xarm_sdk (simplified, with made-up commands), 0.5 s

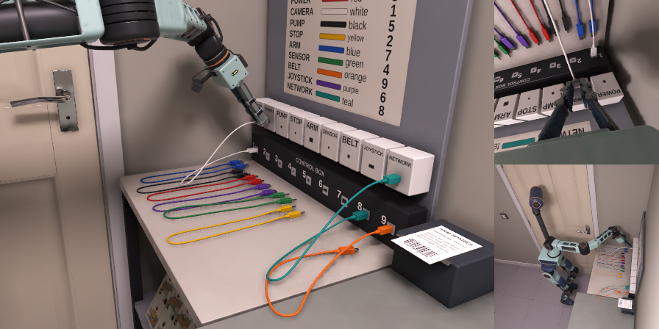R 765 232 159, 61 2 -80, -3 100 -1, 16. Base. Camera 249 -744 405, 42 84 -33, 90 -44 1
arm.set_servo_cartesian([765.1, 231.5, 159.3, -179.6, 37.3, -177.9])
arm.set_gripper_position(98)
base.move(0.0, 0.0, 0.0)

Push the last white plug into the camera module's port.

arm.set_servo_cartesian([779.9, 230.7, 158.3, -179.8, 37.7, -178.0])
arm.set_gripper_position(0)
